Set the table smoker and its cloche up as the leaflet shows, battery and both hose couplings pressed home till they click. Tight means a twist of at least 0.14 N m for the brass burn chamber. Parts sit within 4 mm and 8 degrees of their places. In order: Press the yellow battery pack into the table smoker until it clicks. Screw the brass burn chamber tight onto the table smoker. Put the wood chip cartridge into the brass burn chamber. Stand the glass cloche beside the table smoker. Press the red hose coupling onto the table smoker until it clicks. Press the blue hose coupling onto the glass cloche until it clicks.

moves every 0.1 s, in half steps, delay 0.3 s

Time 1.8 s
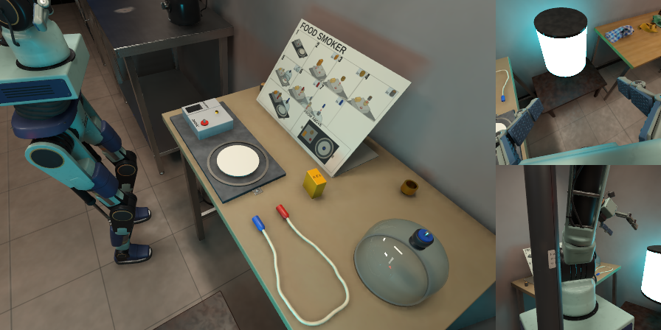C548 R402544362504566425406477475138e317483442

hold
Re497502491
Re493504479
Re490506473
R501500499500500500460e492506472
R520508494501494499460e502500473
R544520488501484499460
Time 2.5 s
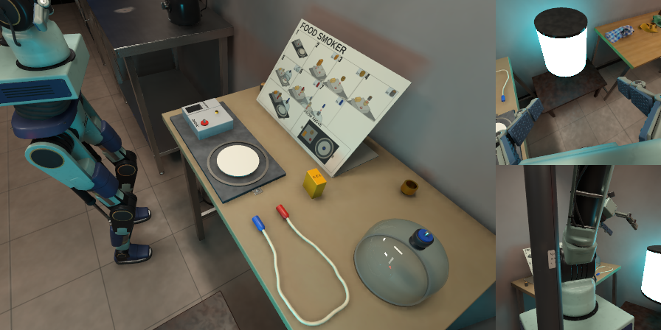C548 R402544362504566425406477475138e315484438

R568532481501476496500
R584538477501472493500
R592540477501468493500
R594542478501466493460
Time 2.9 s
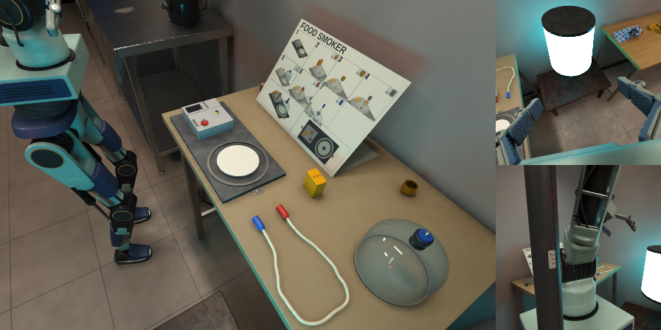C548 R410548359512567427409479465138e319482433

R593542481501466493460e554482478
R596544484501464493460e561482471
R598546485503464492500e572482477
R596546487504464493500e592482494
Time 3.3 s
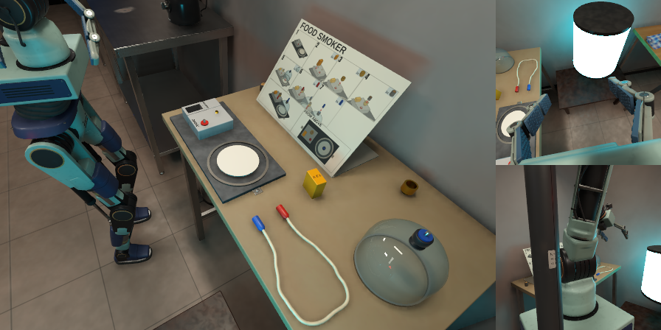C548 R430557354532567433418483445099e332477430

R589542491503466494500e614482525
R585540492501468493500
R579540495501470493500
R583540494501470493500
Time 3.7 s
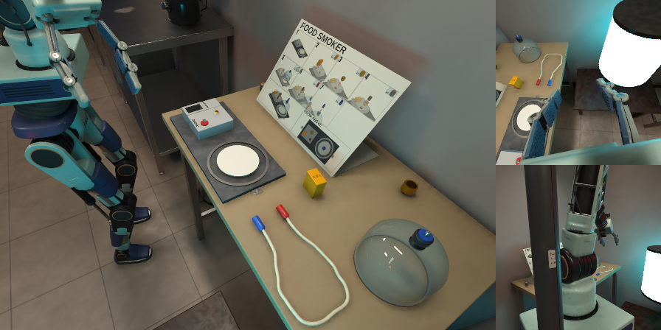C548 R451567351550567445435488425073e353473429

R591542492501468493500
R595550496503466494500
R591550498503466494500
R591552501501466493500
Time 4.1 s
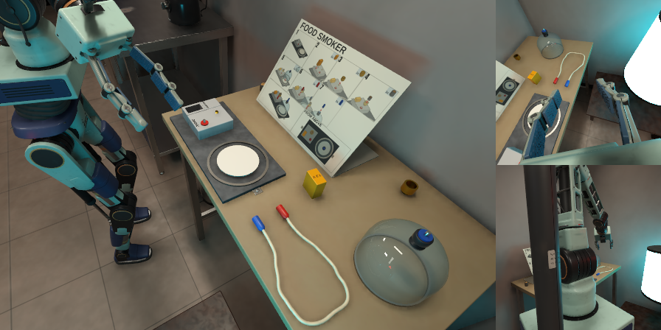C548 R469576350564565459452492412073e390477439

R590554504501466493500
R593556506504466493500
R592554505504466493500
R589554508503466492500
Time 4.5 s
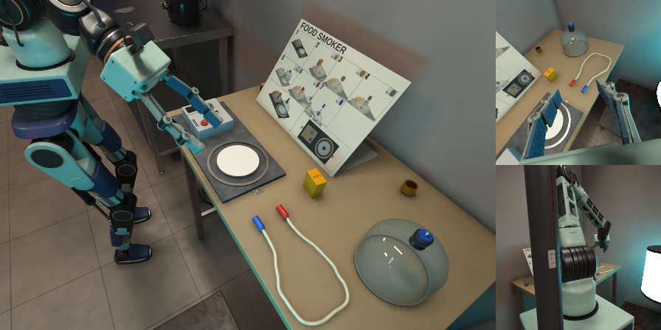C548 R489587351575563478476495403073e414491433

R589554511501468493500
R590554512501468493500
R589554513503468492500
R588556515503468492500
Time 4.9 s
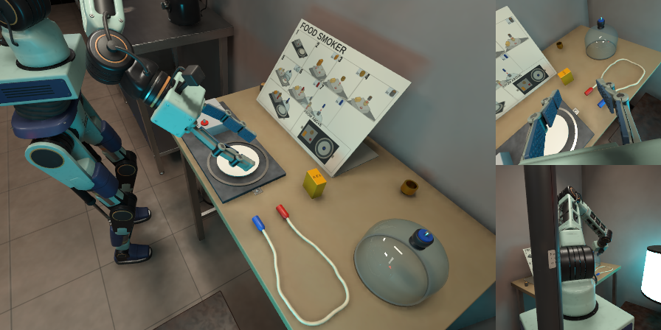C548 R509599352580560499501498400073e429507421

R583554516503468492500
R578550519504470493500
R568544515503476494500
R552534510500482494500
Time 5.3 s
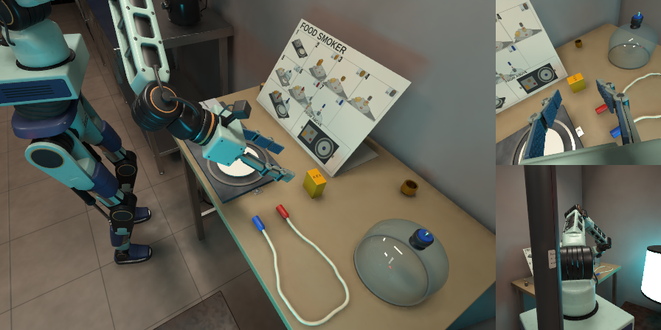C548 R528611356580556521525500403073e437527408

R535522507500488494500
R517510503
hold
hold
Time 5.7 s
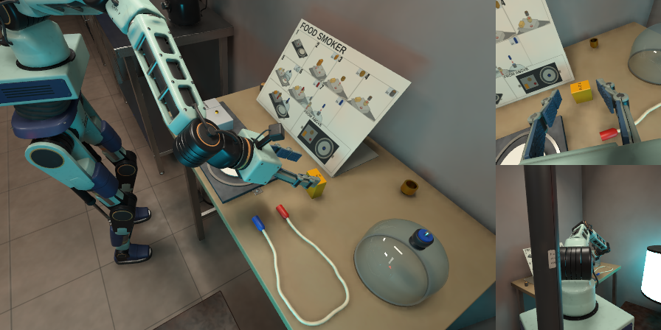C548 R540619358577554534540500408073e439545399

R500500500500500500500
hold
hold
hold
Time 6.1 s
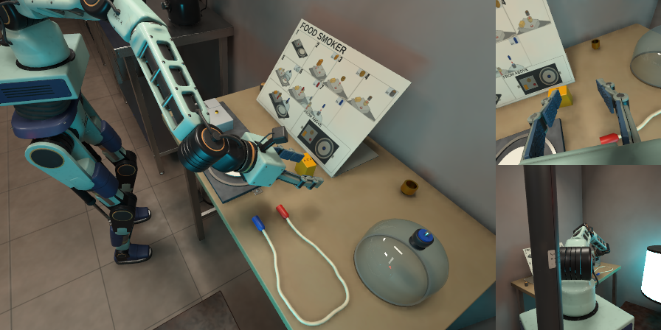C548 R540619359578553534540500408073e439546399

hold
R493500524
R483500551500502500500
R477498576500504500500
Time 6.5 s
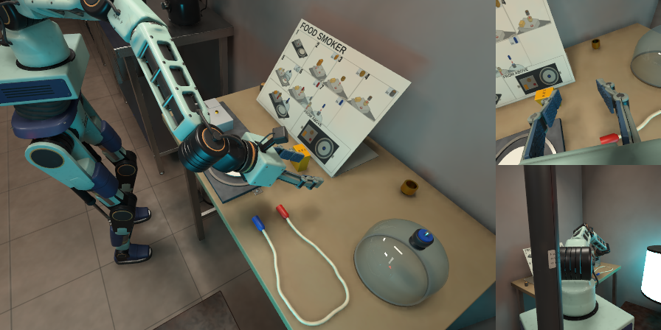C548 R540619359578553534540500408073e439546399

R475502586500504500500
R489514581500502500500
R505528568501502501500
R519540540
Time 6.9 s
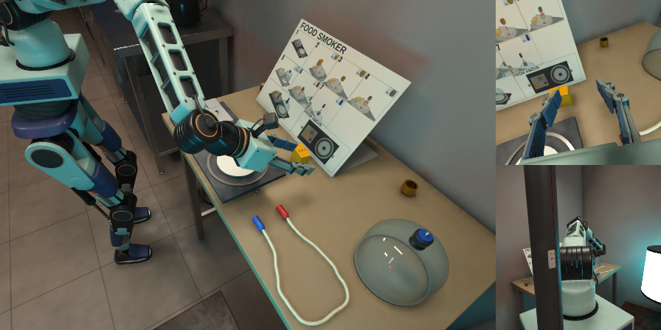C548 R536619373579553532537500407073e440533411

R528542523
R528536512
R521526507
R510514504
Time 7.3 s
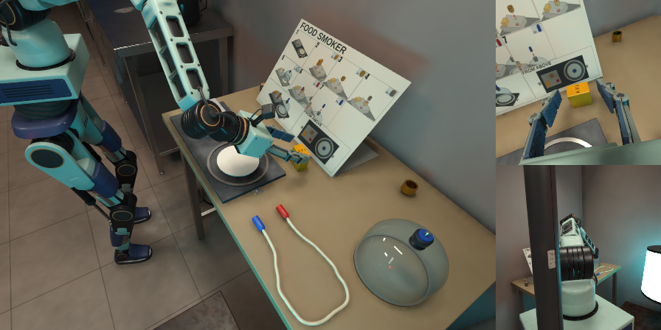C548 R539627383579553531537500407073e443535417

hold
hold
R500498500499500499464
hold
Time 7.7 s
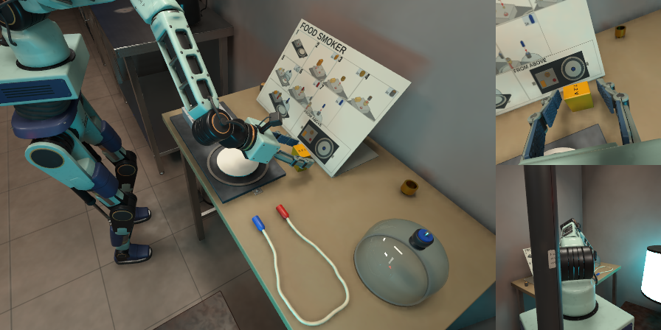C548 R542631384579553531537500407073e444539416

hold
hold
hold
hold
hold
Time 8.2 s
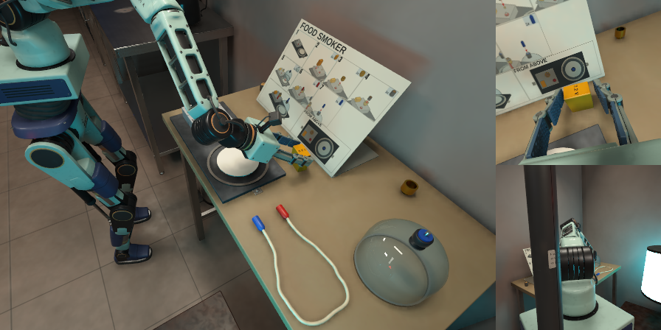C548 R542630384579553531537500407050e444539416

hold
R500496500
R500478500
R501454501
R499436510500504500500
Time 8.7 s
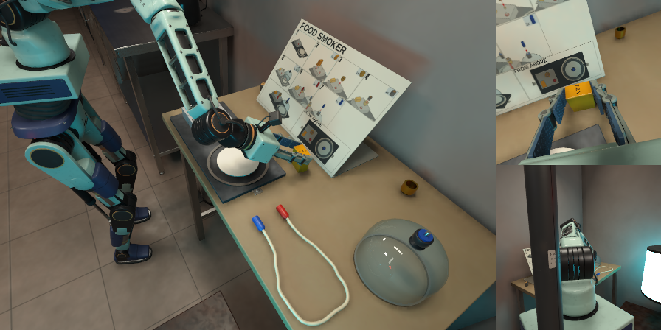C548 R542630384579553531537500407049e444539416

R497426520500510500500
R494422540500518500500
R491420557500526500500
R487416569500532500500
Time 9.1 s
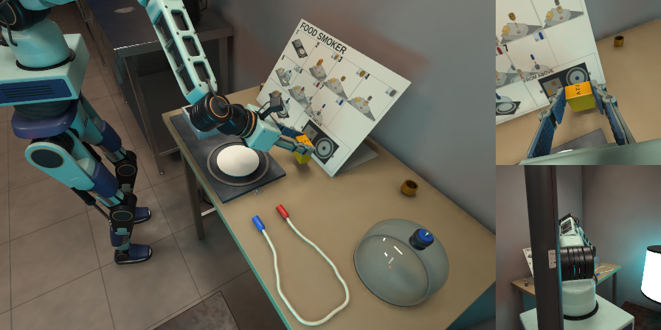C548 R541618386580553528533499406049e441528422

R480420571501534501500
R468432570501536501500
R456444572500536500500
R439458574500536500500
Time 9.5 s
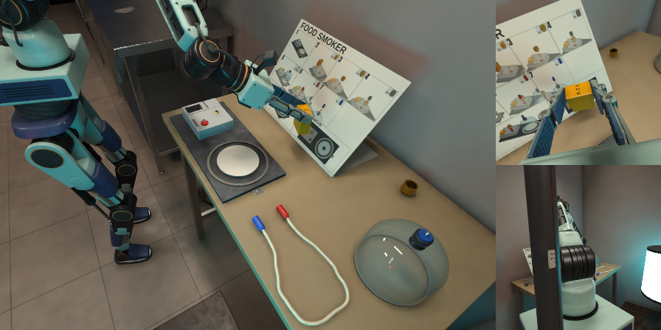C548 R538600400585553509511500401049e431507440

R427474569500536500500
R419490563500534500500
R416500560500532500500
R413502557500532500500
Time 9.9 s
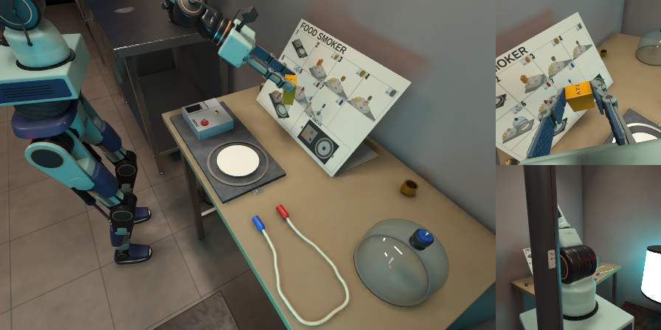C548 R525591415584553486483500401049e414494462

R415504556499532501500
R413510552499534501500
R409516547499536499500
R408526540499538499500
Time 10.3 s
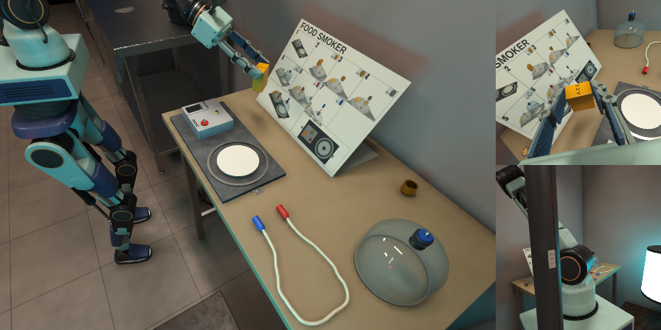C548 R506591428578554467461500408049e397496488

R409534530499538499500
R412546519497538500500
R412558511497538500500
R419564501499534499500
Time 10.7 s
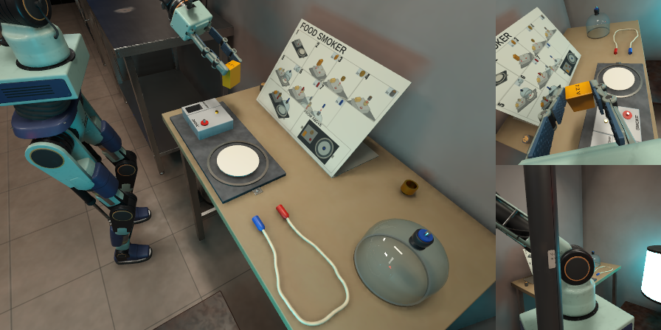C548 R486597436566554447437500422049e376514514

R428564492500530500500
R445554490499524501500
R460542491499518501500
R476524496500512500500
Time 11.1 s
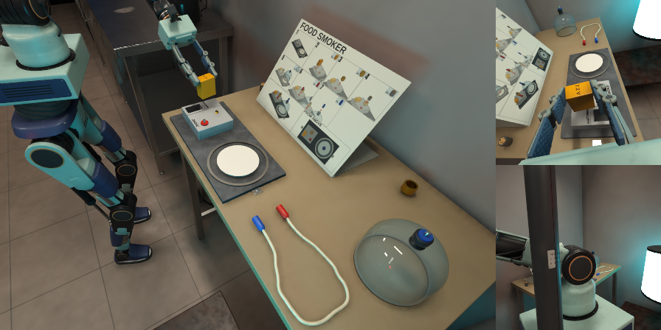C548 R468610437551553432419500441049e364537526

hold
hold
hold
R497502497
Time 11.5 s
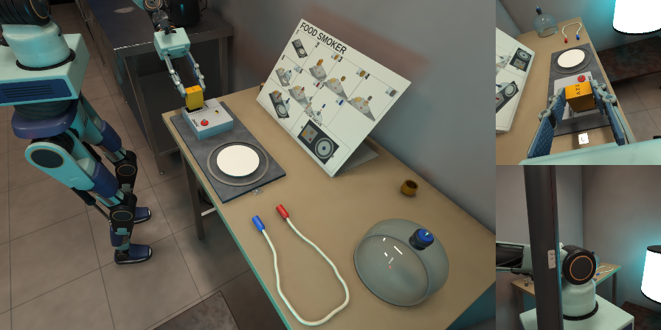C548 R462615436544552427414500448049e362544528

R494506494500500503500
R496506496
R499506499
R500506500
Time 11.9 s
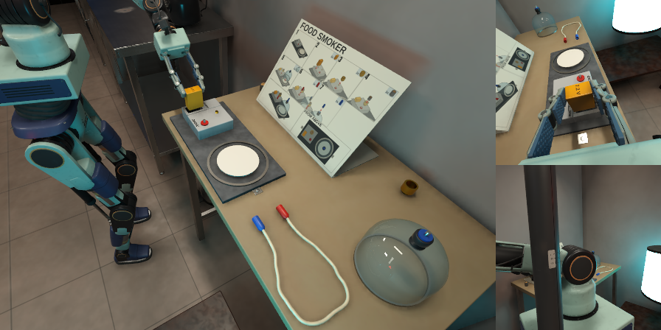C548 R462616435544553427414499448049e363544528

R500508500
R500512500e500514503
R500512500
R500508500
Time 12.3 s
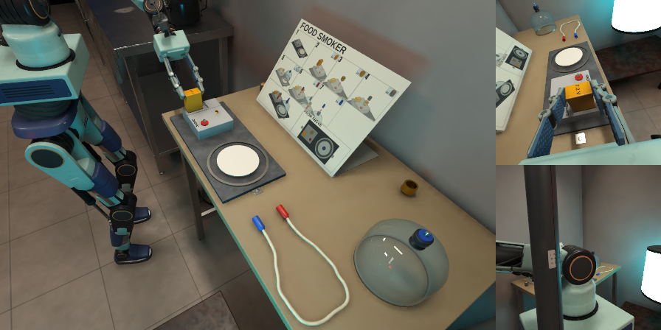C548 R461618435543553427414499448049e363544528

hold
hold
hold
R500510500
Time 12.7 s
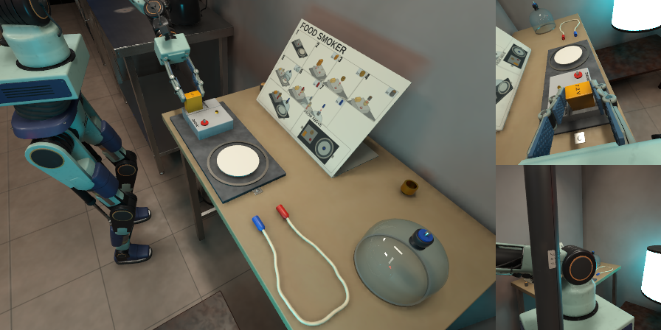C548 R461620435543553427414499448049e364546529

R500520500
R501522499
R501526499
R500524500
R500528500
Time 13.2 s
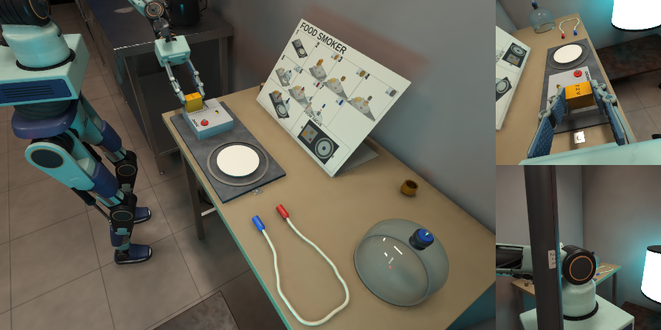C548 R462622435543553427414499448049e364548529

R501526499
R501522499
R501516499
R501514499
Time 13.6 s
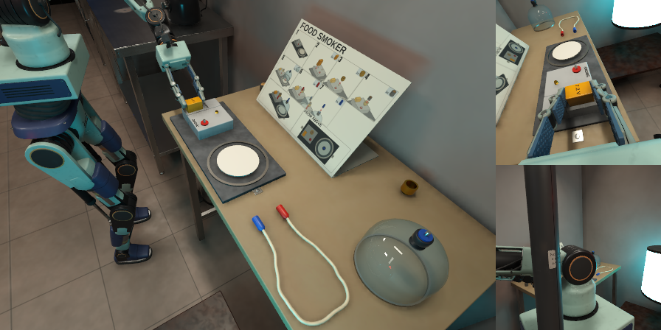C548 R462626435544552427414499448049e365552529

R501506499
R501498499
hold
hold
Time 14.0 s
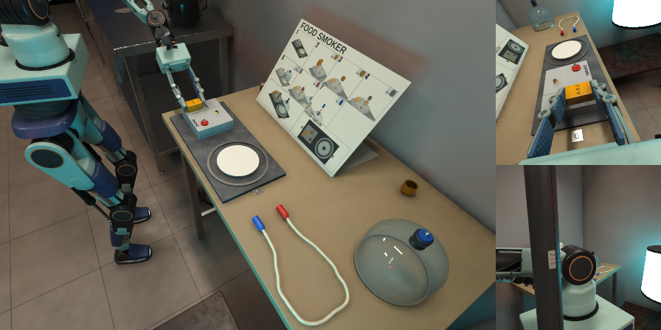C548 R461627435544552427414499448049e365552529

hold
R500498500500498500513
hold
R500498500500500500500
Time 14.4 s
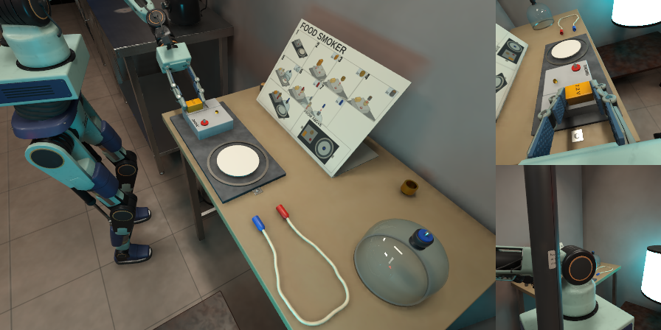C548 R462627435543553427414499449049e366551529

hold
R497492506
R490476515
R498466516500498500500e475486500
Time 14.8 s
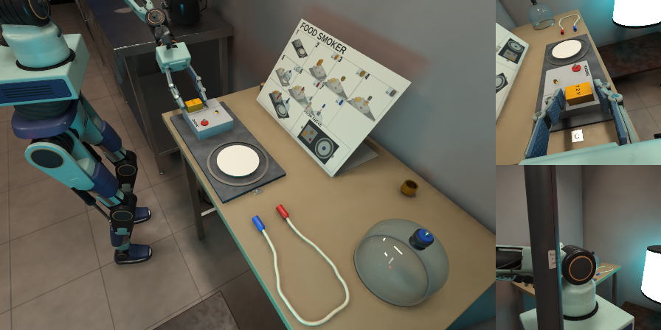C548 R462626435544553427415499448062e366550529

R520462503500494500500
R550466485500490500500
R571476467500486500500
R584484457500482500500
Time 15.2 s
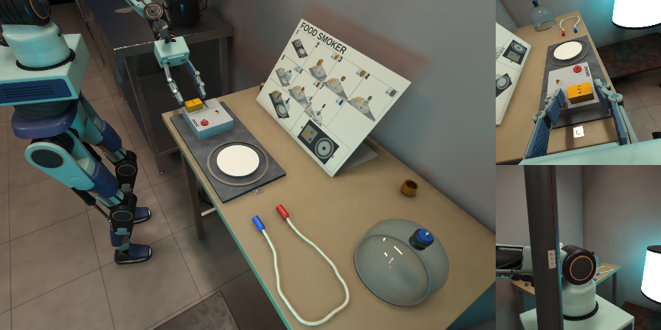C548 R461621437545553428415499447062e363546529

R588490455501482501500
R591496455501482501500
R591502455500482500500
R588510455501482499500
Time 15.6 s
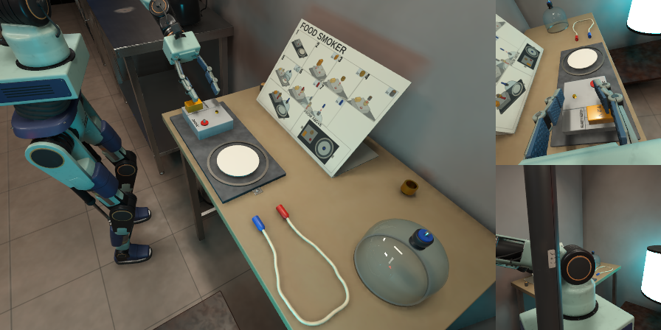C548 R477616430552554433421499438062e383535523

R587518457501480499500
R581524460503482500500
R572524462501484501500
R562520469500486500500e566490435
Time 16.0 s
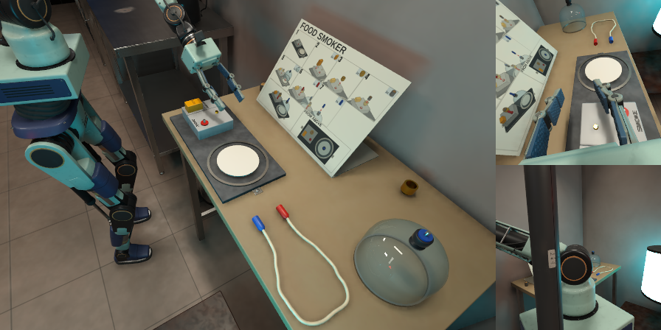C548 R497617420559554441430499429062e406529510

R548516478501488499500e548492447
R531510486
hold
R501502501501498501500
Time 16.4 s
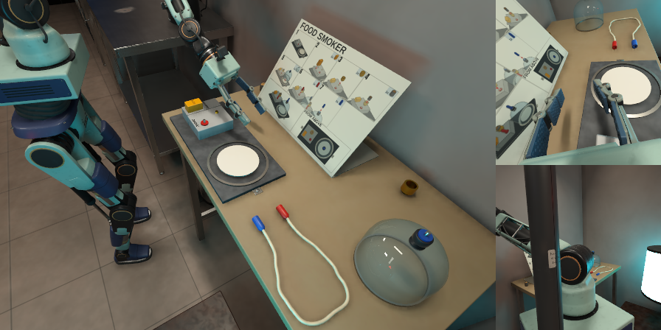C548 R512622412565555447438498422062e420527497

hold
hold
B500499500
B500497502
